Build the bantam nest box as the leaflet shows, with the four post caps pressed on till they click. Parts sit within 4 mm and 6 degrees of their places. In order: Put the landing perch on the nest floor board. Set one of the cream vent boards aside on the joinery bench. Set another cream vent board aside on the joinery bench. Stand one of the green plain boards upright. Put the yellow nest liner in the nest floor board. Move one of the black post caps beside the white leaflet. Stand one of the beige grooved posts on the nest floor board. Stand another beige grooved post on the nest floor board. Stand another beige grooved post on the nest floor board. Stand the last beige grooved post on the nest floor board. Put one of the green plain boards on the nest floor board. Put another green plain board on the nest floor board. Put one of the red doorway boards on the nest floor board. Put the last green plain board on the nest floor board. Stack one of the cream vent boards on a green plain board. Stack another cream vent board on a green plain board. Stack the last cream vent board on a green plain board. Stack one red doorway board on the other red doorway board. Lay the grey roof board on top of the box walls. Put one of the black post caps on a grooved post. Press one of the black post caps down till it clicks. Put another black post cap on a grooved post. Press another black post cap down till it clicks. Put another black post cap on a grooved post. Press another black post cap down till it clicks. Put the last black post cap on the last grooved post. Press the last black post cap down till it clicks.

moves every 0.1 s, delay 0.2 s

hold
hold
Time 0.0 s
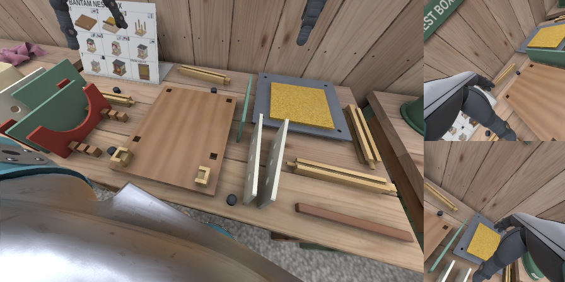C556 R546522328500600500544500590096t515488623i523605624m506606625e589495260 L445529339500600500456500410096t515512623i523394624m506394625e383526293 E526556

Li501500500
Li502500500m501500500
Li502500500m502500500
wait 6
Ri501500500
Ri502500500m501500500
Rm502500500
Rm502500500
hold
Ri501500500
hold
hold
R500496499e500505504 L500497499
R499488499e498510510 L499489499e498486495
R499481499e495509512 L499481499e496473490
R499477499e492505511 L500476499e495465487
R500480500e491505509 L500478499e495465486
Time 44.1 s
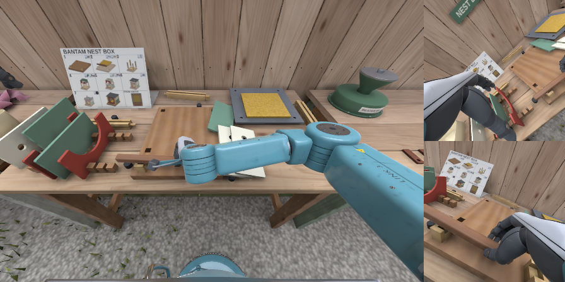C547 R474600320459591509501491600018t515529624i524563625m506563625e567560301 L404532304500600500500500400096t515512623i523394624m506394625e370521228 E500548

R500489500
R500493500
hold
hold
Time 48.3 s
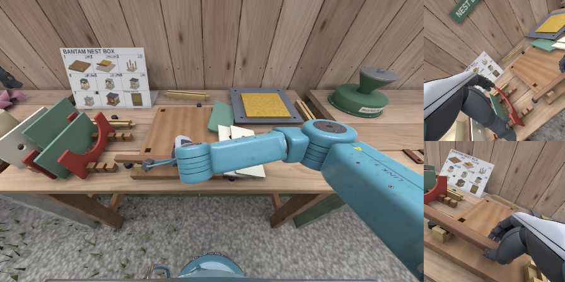C547 R473598320461592509502491600018t515529624i524563625m506563625e564558301 L404532304500600500500500400096t515512623i523394624m506394625e370521228 E500548

hold
hold
hold
R498503501500499501500
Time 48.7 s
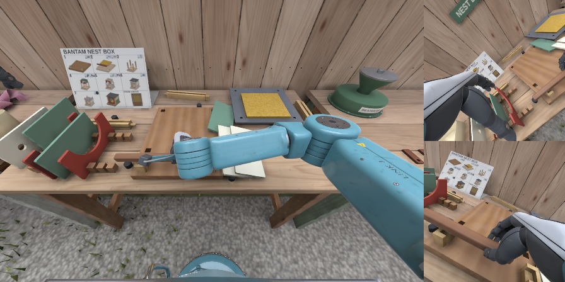C547 R473594320461592509502491600018t515529624i524563625m506563625e564556302 L404532304500600500500500400096t515512623i523394624m506394625e370521228 E500548

R496506502500499502500
R497505502
R499502501
hold
hold
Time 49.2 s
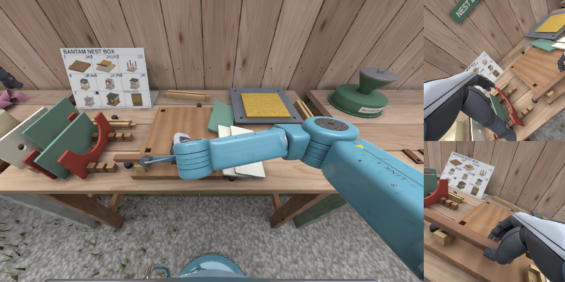C547 R472596320460591508501491600018t515529624i524563625m506563625e564557302 L404532304500600500500500400096t515512623i523394624m506394625e370521228 E500548

R500500499504499500500
R500499498507499500500
R500499497511500499500
R499499497513500499500
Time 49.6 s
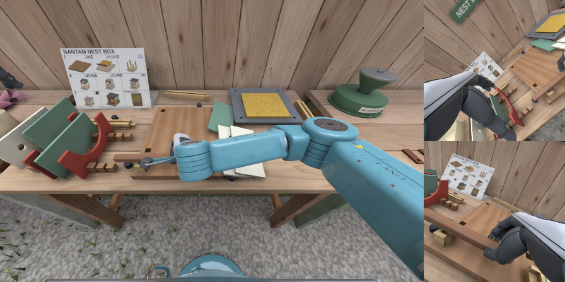C547 R472596320460591511500488599018t515529624i524563625m506563625e564557302 L404532304500600500500500400096t515512623i523394624m506394625e370521228 E500548

R499500497511500499500e494498500
R500500498508500500500
R500501499505499500500
R500504500
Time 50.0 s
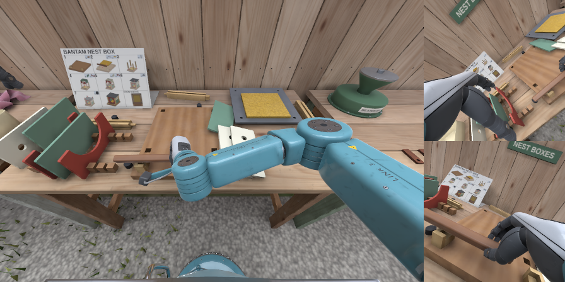C547 R472596320461588526500472596018t515529624i524563625m506563625e562558302 L404532304500600500500500400096t515512623i523394624m506394625e370521228 E500548

R500505500500500500500
R500504500
R498502500
R497501500
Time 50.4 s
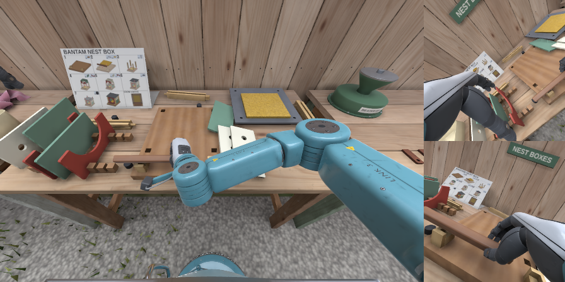C547 R472598320461588528499469595018t515529624i524563625m506563625e562558301 L404532304500600500500500400096t515512623i523394624m506394625e370521228 E500548

R498501500500500501500
R500502499500500503500
R501502498499500502500
R501501498497500501500
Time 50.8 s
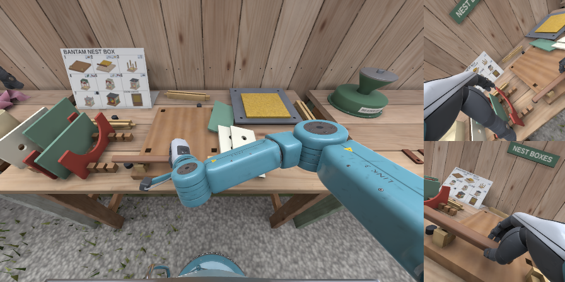C547 R471598320460587528500469595018t515529624i524563625m506563625e561559301 L404532304500600500500500400096t515512623i523394624m506394625e370521228 E500548

R500501500492500500500
R500501503487500500500
R501500505486500500500
R501501505488500500500e505495502
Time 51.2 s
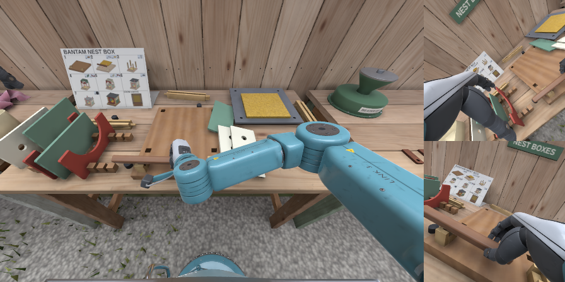C547 R471599319459589521500477597018t515529624i524563625m506563625e562560301 L404532304500600500500500400096t515512623i523394624m506394625e370521228 E500548

R500502503493500500500
R500503501497500500500
R500502500
hold
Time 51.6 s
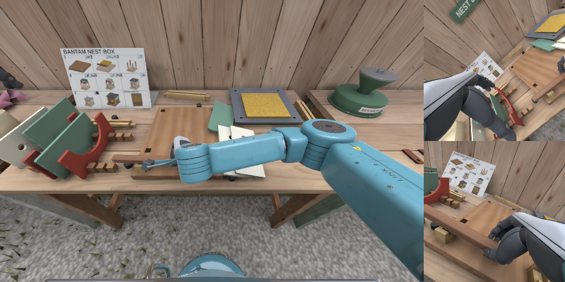C547 R471600320459591508500491600018t515529624i524563625m506563625e564558301 L404532304500600500500500400096t515512623i523394624m506394625e370521228 E500548

hold
R500493500i498487495
R500485500
R500483500
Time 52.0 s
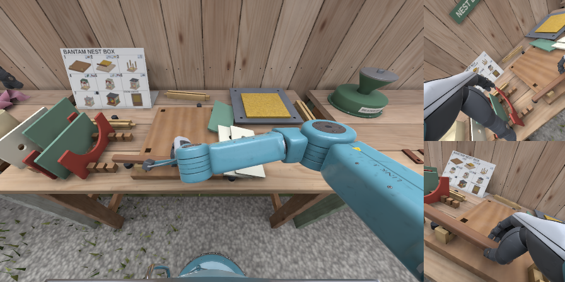C547 R471600320459591508500492600018t515529624i524563625m506563625e564559301 L404532304500600500500500400096t515512623i523394624m506394625e370521228 E500548

R500487500
R500492500t503526490
hold
hold
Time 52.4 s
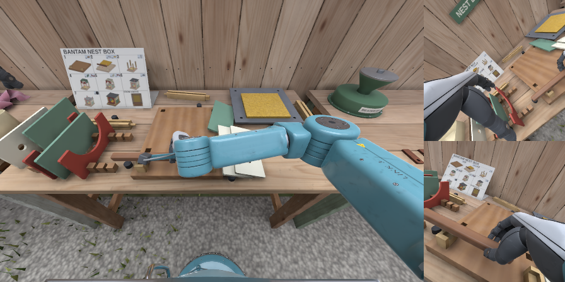C547 R472594320459591508500492600018t515529624i524563625m506563625e564556302 L404532304500600500500500400096t515512623i523394624m506394625e370521228 E500548

hold
R511499501t503527490i498486495m499489496
R522498501e523496500
R529499501499500501500e531497499
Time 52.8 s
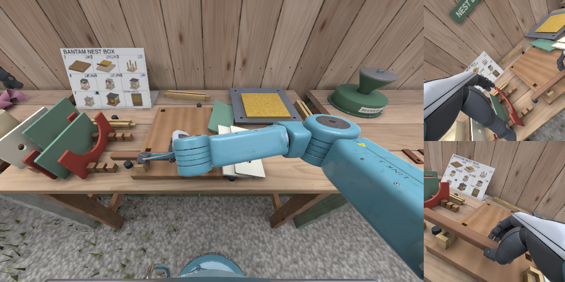C547 R472593320459591508500492600018t515530624i524563625m506563625e564556302 L404532304500600500500500400096t515512623i523394624m506394625e370521228 E500548

R530502501499499501500t503526490e532500496
R527506500e529502495
R522508500
R519509500
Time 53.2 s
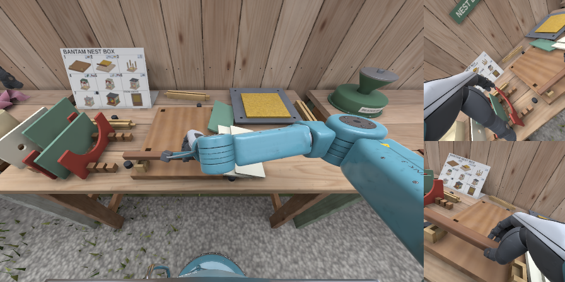C547 R483594321458591507500492600018t515530624i524563625m505563625e575555301 L404532304500600500500500400096t515512623i523394624m506394625e370521228 E500548

R516507501t503525491i498487496m500490496
R510504501499500500500
R504502500
hold
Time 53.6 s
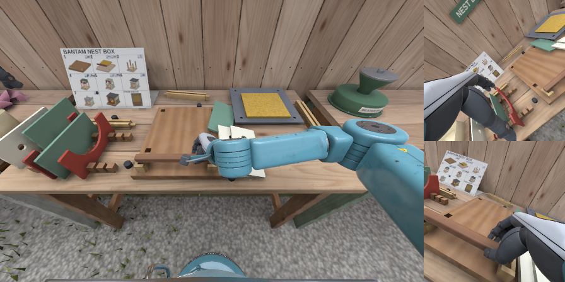C547 R491597321458591507499492600018t515530624i524563625m506563625e584556299 L404532304500600500500500400096t515512623i523394624m506394625e370521228 E500548

Rt503524491
Rt503523491
R500499500498500500500t503523492
R500498501495500500500
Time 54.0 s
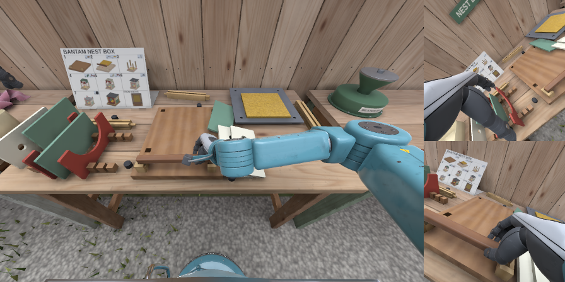C547 R491597321458591506499493600018t515530624i524563625m506563625e585557299 L404532304500600500500500400096t515512623i523394624m506394625e370521228 E500548

R500497502491500500500
R501497503488501500500
R501497503487501499500
R501497502489501499500e499491502
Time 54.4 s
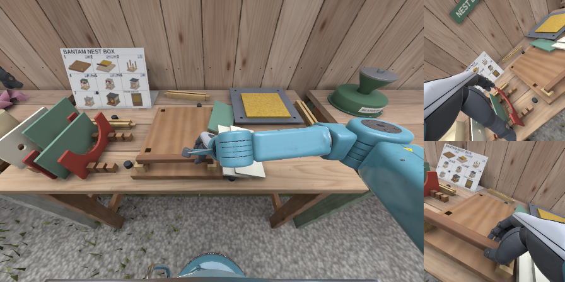C547 R491596321459591498499502600018t515530624i524563625m506563625e585556299 L404532304500600500500500400096t515512623i523394624m506394625e370521228 E500548

R500498501493500500500
R500502500
R500505500
R500504500
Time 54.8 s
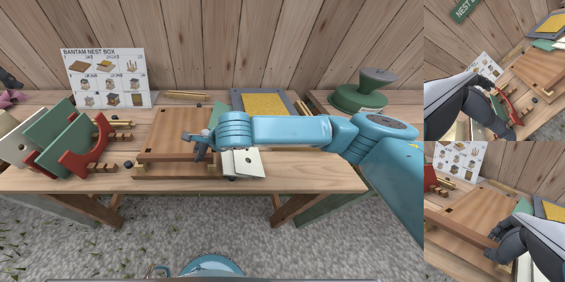C547 R492596321459590486500516599018t515530624i524563625m506563625e585553300 L404532304500600500500500400096t515512623i523394624m506394625e370521228 E500548

R499503500
R498501500
R498502500500500501500
R499503500500500502500
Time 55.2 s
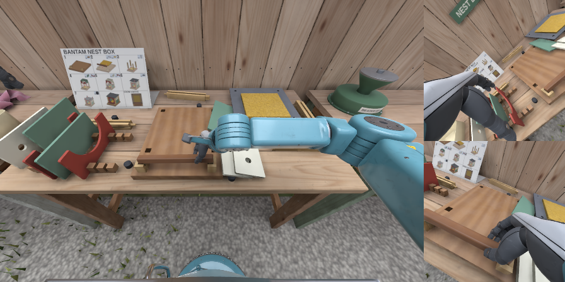C547 R491598321459590486500516599018t515530624i524563625m506563625e585554300 L404532304500600500500500400096t515512623i523394624m506394625e370521228 E500548

R501504501500500503500
R500502502501500502500
R500501501505500501500
R500501498511500500500
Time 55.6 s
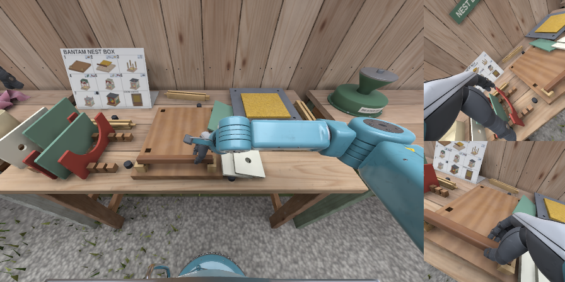C547 R491599321457589486500516599018t515530624i524563625m506563625e585555299 L404532304500600500500500400096t515512623i523394624m506394625e370521228 E500548

R500502496515500500500
R500502496514500500500
R500502497510500500500
R500503498e500502500
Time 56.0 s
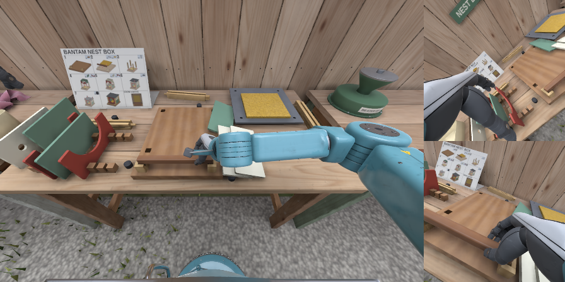C547 R491599321457590500500500600018t515530624i524563625m506563625e586557298 L404532304500600500500500400096t515512623i523394624m506394625e370521228 E500548

R500503499e500499501
hold
hold
hold
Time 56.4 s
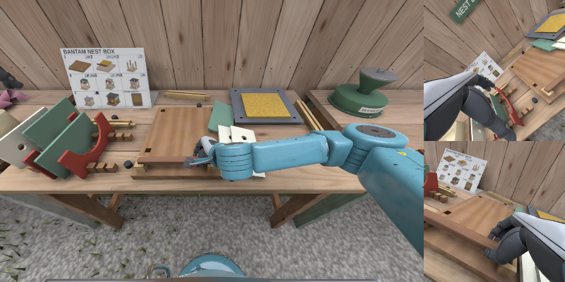C547 R491600321457590506500494600018t515530624i524563625m506563625e585559298 L404532304500600500500500400096t515512623i523394624m506394625e370521228 E500548

R500502500
R501504500500501501500
R501505499
R501504499
hold
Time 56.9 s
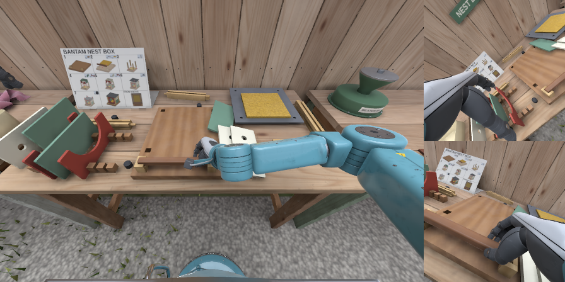C547 R491601320456590506501494600018t515530624i524563625m506563625e586559298 L404532304500600500500500400096t515512623i523394624m506394625e370521228 E500548

hold
R500501499
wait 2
Rt501512497i499493498m500495498
Rt500499500i500499500m500499500
Ri500501500m500501500
Rt500498500i500501500m500501500
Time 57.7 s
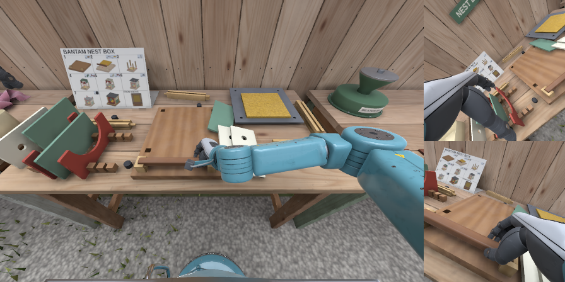C547 R492602320456590506501494600019t515530624i524563626m506563625e586560297 L404532304500600500500500400096t515512623i523394624m506394625e370521228 E500548

Rt500498500i500502500m500502500
R500500500t500497500i500502500m500502500
Rt500492500i499509499m500508499
Rt500494500i499507499
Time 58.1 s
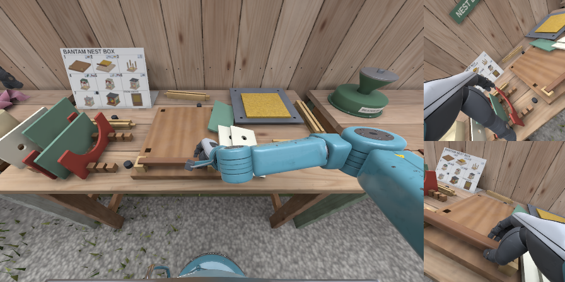C547 R492602320456590506501494600024t515528624i525566626m506566626e586560297 L404532304500600500500500400096t515512623i523394624m506394625e370521228 E500548

Rm500505500
Ri500501500
R502494500t500499500
R507485499
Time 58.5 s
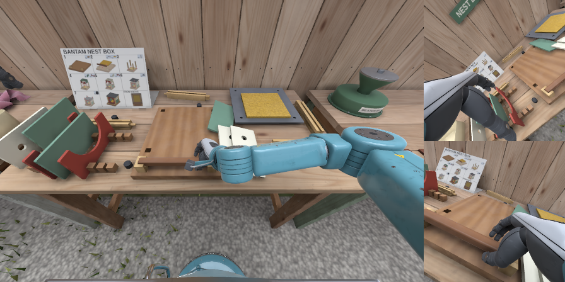C547 R492602320456590506501494600037t515521624i524573625m506573625e586560297 L404532304500600500500500400096t515512623i523394624m506394625e370521228 E500548

R510472499
R510461499e509475503
R510460501500497499500t500494500i500506500m500506500e513472502
R512467505502491498500t500490500i500510500m500510500e520475497
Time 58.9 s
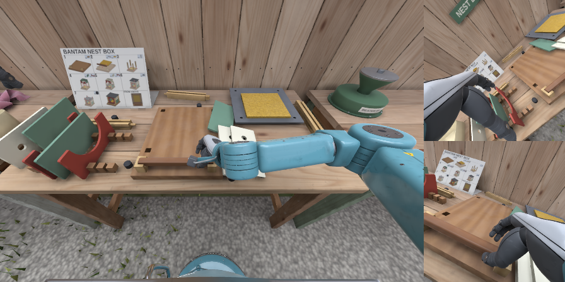C547 R494596320456590506501493600038t515521624i524574625m506574625e588557298 L404532304500600500500500400096t515512623i523394624m506394625e370521228 E500548

R515480509505486498500i500508500e527484491
R516492510506483498500e531490487
R517501510506482498500m500501500e530495485
R517505511506481498500e528496484
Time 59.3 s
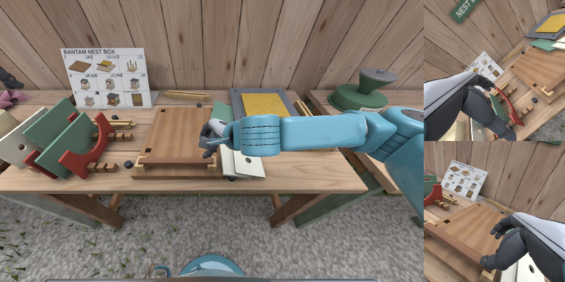C547 R499583322458590504489490599054t515513624i524582625m506582625e596548297 L404532304500600500500500400096t515512623i523394624m506394625e370522228 E500548

R517507511506482498500e526497484
R517507511506482498500e520495486
R516508510506482498500e519493487
R516507511507481498500e515490489
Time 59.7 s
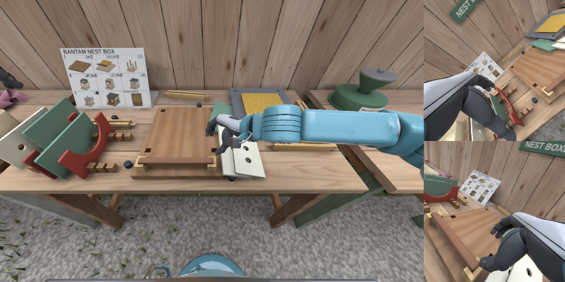C547 R506584326460591502463482591057t515511624i524583625m506583625e607545290 L404532304500600500500500400096t515512623i523394624m506394625e370521228 E500548

R517507511507481498500
R517507511506482498500
R517507510506482498500
R517507511507482497500
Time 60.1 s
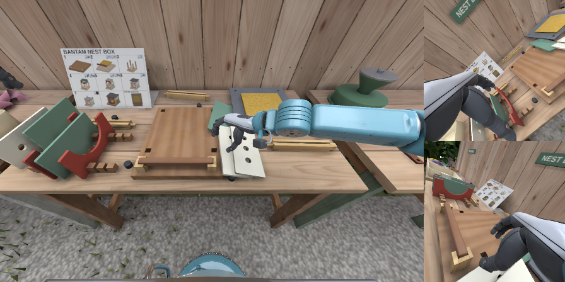C547 R513587330462593500440476576057t515511624i524583625m506583625e614542286 L404532304500600500500500400096t515512623i523394624m506394625e370521228 E500548

R517507512507482497500
R516507511506482498500
R516508510506481498500
R516508509507481498500
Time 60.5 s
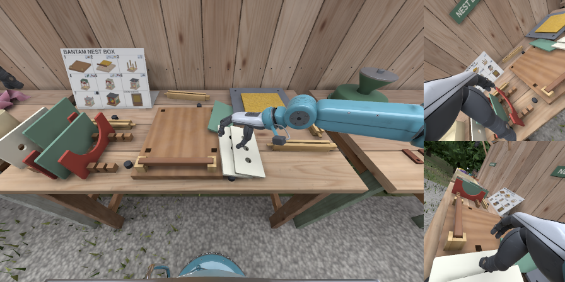C547 R521590335466594499422472556057t515511624i524583625m506583625e615539284 L404532304500600500500500400096t515512623i523394624m506394625e370521228 E500548

R516507509507481498500
R516507509507481498500
R515508510506482497500
R514511510506483497500
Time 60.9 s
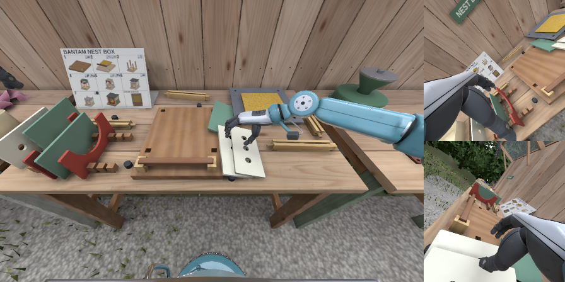C547 R527594340468595499410470531057t515511624i524583625m506583625e614548284 L404532304500600500500500400096t515512623i523394624m506394625e370521228 E500548

R511514508505486498500
R505517505504490499500
R501514503502494499500
hold
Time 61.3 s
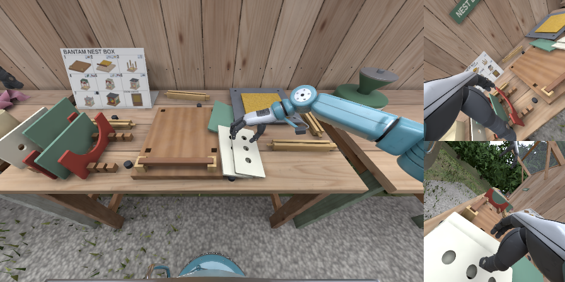C547 R533598343471596500404471506057t515511624i524583625m506583625e610552287 L404532304500600500500500400096t515512623i523394624m506394625e370521228 E500548

R500502501
hold
hold
R498506500501501500500
R496513501e498503501
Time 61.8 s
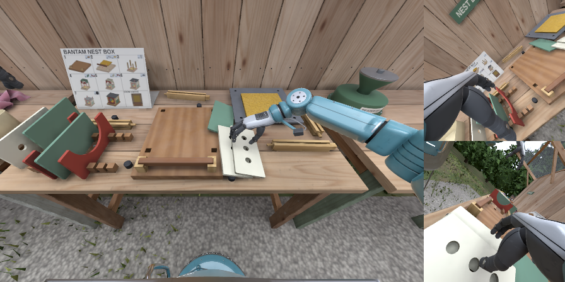C547 R534602344472596500404472501057t515511624i524583625m506583625e608554288 L404532304500600500500500400096t515512623i523394624m506394625e370521228 E500548

R495517501
R495517501
R495516500
R496513500
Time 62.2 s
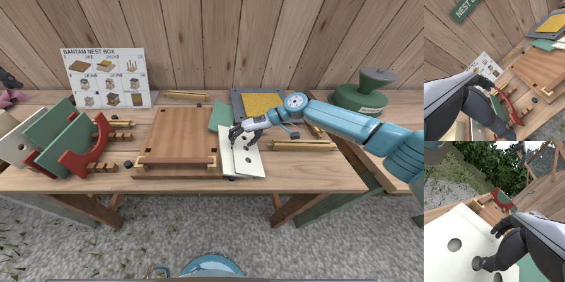C547 R532606345472596501404472501057t515511624i524583625m506583625e607555288 L404532304500600500500500400096t515512623i523394624m506394625e370521228 E500548

R498508500
hold
hold
R500502500500500500500i500501500
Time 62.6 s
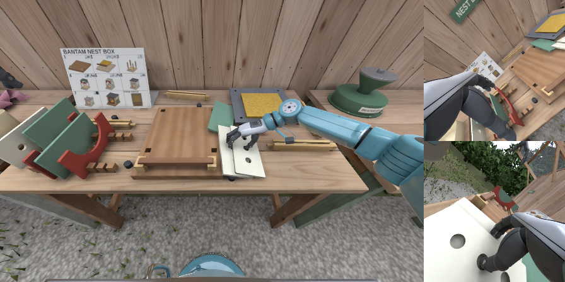C547 R531611345472596501404472501057t515511624i524582625m506583625e605558289 L404532304500600500500500400096t515512623i523394624m506394625e370521228 E500548

Rt500506500i500494500m500495500
Rt500512500i500489500m500489500
Rt500512500i500488500m500488500
Rt500511500i500488500m500488500
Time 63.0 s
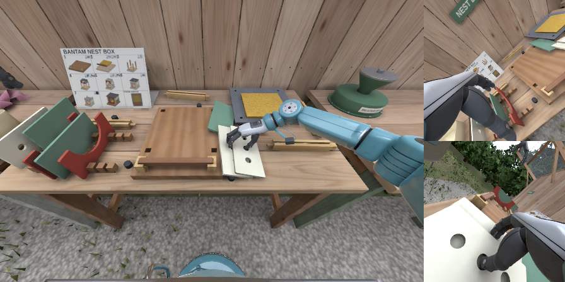C547 R531611345471596501404471501052t515513624i524581625m506580625e605559289 L404532304500600500500500400096t515512623i523394624m506394625e370521228 E500548

Rt500502500i500499500m500499500
Rt501511498i499497499m500496498
Rt501520496i499494498m500493497
Rt501522495i499491498m500491497
Rt501522495i499488498m500488497
